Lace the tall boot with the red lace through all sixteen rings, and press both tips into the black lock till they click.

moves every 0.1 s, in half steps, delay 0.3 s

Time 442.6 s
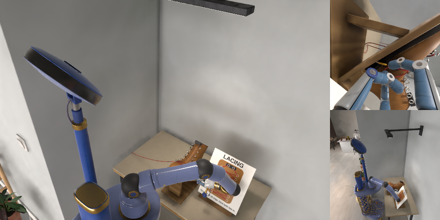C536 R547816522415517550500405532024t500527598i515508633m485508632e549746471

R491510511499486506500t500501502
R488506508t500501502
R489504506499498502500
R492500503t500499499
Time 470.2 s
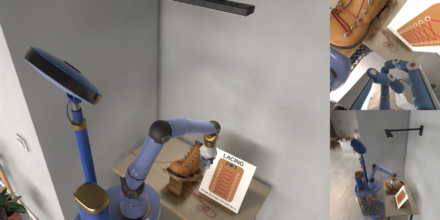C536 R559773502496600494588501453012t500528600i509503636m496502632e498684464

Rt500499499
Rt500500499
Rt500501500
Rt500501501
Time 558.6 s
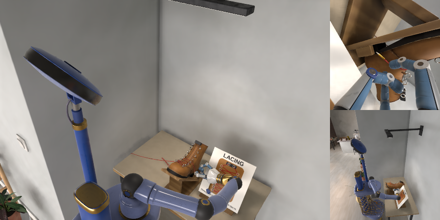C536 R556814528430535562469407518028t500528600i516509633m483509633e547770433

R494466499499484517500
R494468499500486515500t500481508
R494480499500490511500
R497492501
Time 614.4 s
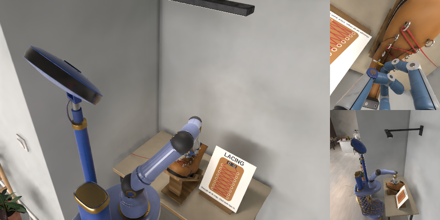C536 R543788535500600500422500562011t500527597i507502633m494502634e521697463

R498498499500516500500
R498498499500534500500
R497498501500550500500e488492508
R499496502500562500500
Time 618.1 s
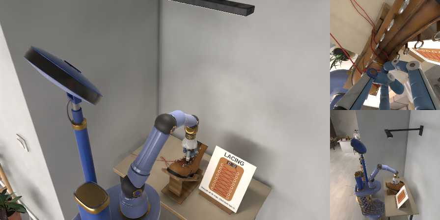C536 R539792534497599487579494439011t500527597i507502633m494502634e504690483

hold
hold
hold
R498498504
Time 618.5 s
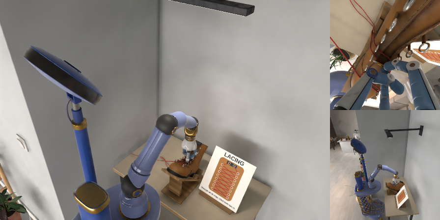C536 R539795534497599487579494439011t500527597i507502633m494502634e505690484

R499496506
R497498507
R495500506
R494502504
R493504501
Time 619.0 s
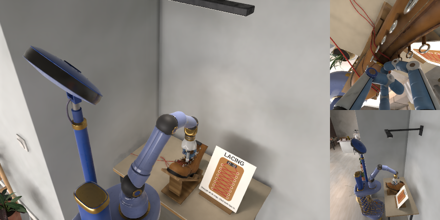C536 R539794535497599487579494439011t500527597i507502633m494502634e505690484

R495502502
R496498505
R497500503
R495502502
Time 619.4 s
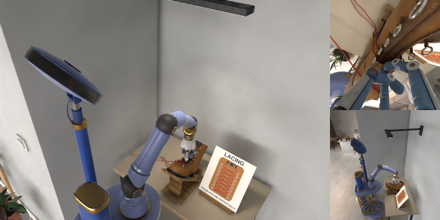C536 R537795536497599487579494439011t500527597i507502633m494502634e505690484

R492504503
R489504506
R488504508
R488504508
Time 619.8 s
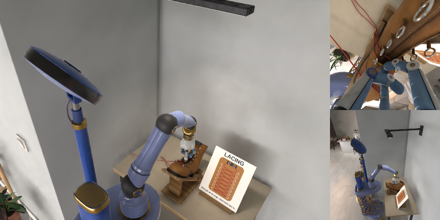C536 R537795536497599487579494439011t500527597i507502633m494502634e504690485

R489504506
R491502505
R494500504
hold
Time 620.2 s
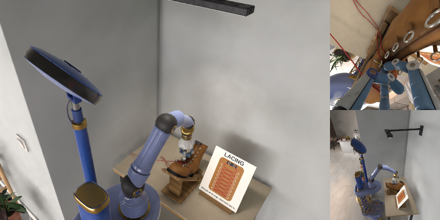C536 R534796538497599487579494439011t500527597i507502633m494502634e504691486

hold
Rt500500501
hold
Rt500500502
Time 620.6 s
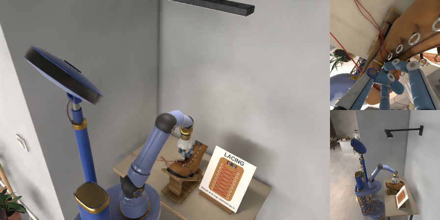C536 R533796539497599487579494439011t500527598i507503633m494503634e504691486

Rt500501502
Rt500500499i496499498m503500499
R500500500t500499501
Rt500499501
Rt500499501m503499498
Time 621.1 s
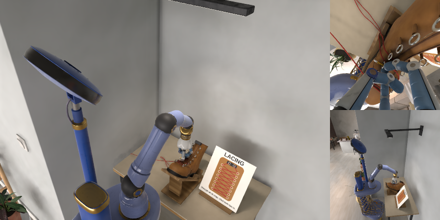C536 R533796539497599487579494439012t500527599i507503633m494503634e504691486

hold
Ri497498497
Rt500500499i498499498m502500499
Ri501501501m499501501
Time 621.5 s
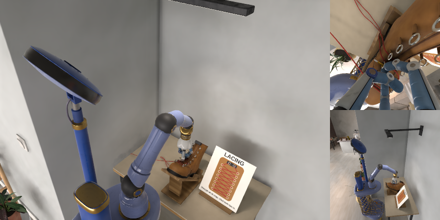C536 R533796539497599487579494439011t500526600i507503634m494503634e504691486

Rt500501499i501501500m499501500
hold
Ri502501501m498501501
Rt500499500m498501501
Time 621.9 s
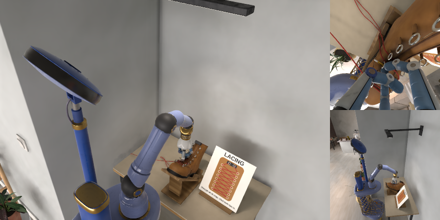C536 R533796539497599487579494439013t500527599i508504634m493503634e504691486

Ri502501501
Ri502501501m498502501
Ri502501501
Rt500500499i502502501m498502501
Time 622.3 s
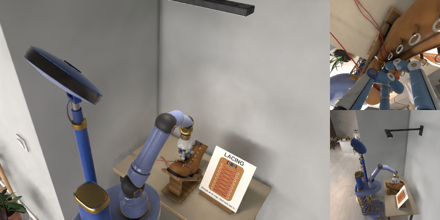C536 R533796539497599487579494439015t500526598i509505635m491504635e504691486

hold
Ri502502501m498501501
Rt500501500i502501501m498501501
Rt500501501i502501501m498501501
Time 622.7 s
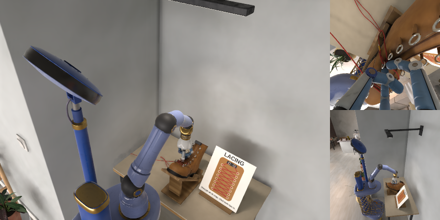C536 R533796539497599487579494439018t500526598i511506635m489506636e504691486

Ri502501501m498501501
R500496500t500490516i494496496m506497496
R501480503t500463533i498499496m502499496
R499466508496500498500t500460531i503502497m496502496
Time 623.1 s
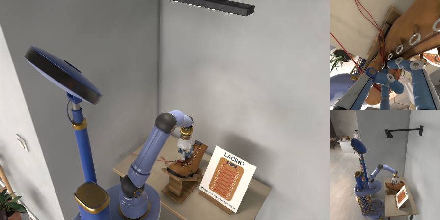C536 R533796539497599487579494439022t500527598i513507636m487507637e504691486

R485470519478502486500t500469518i507504499m493504498
R471486531458504470500
R460504539448504455500t500491502
R459518538446500440500
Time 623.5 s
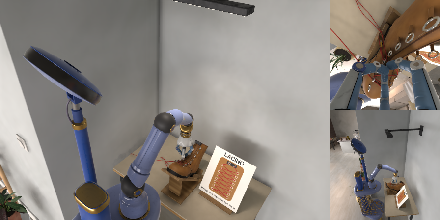C536 R532791540501598481578487439012t500490631i514508633m486507633e501690488

R459532532452494432500e448568621
R463542525458488427500e438578614
R472558518458486427500e433606619
R483568514457490430500
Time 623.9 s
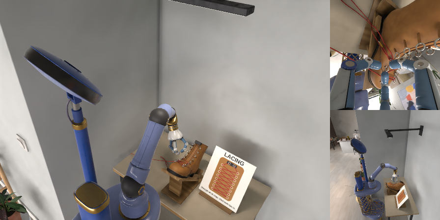C536 R525793547535578448563439451021t500482632i517509633m484509632e494701512

R491562509463494446500e438624588
R498546504473496464500e446596557
R500526500485496480500
hold
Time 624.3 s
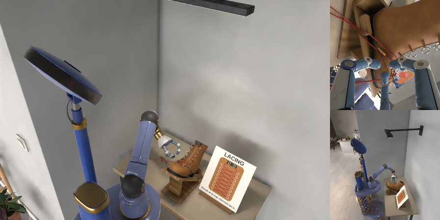C536 R522805550566536433528407478022t500481632i517509633m484509632e481725534

hold
hold
hold
hold
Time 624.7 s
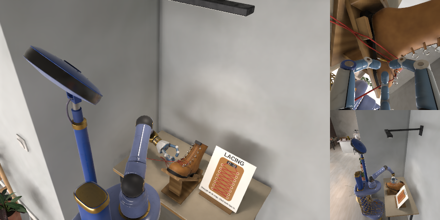C536 R522808550569525432520403484022t500481632i517509633m484509632e476732538

hold
hold
hold
hold
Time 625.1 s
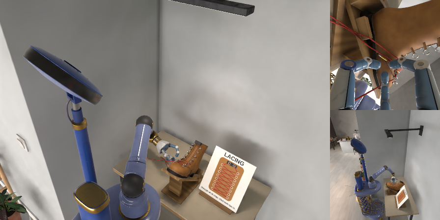C536 R522808550569526433520403484022t500481632i517509633m484509632e476732538

hold
hold
hold
hold
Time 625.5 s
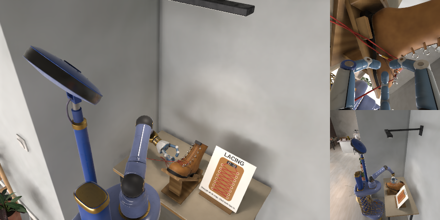C536 R522808550569526433520403484022t500481632i517509633m484509632e476732538

hold
hold
hold
hold
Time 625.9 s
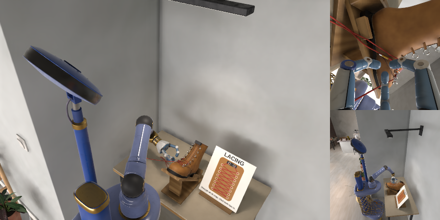C536 R522808550569526433520403484022t500481632i517509633m484509632e476732538

hold
hold
hold
hold
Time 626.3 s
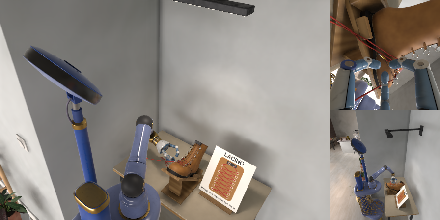C536 R522808550569526433520403484022t500481632i517509633m484509632e476732538

hold
hold
hold
hold
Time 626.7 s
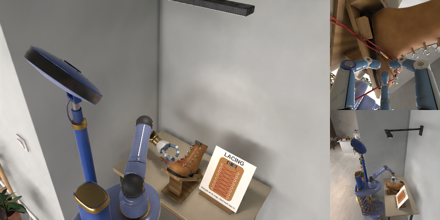C536 R522808550569526433520403484022t500481632i517509633m484509632e476732538

hold
hold
hold
Rt500504503
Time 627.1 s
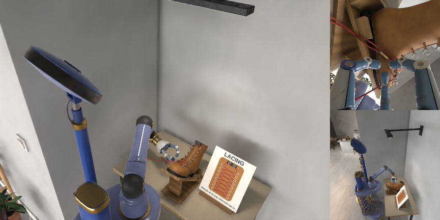C536 R522808550569526433520403484022t500481632i517509633m484509632e476732538

Rt500504504
Rt500508499
Rt500510495
Rt500510495
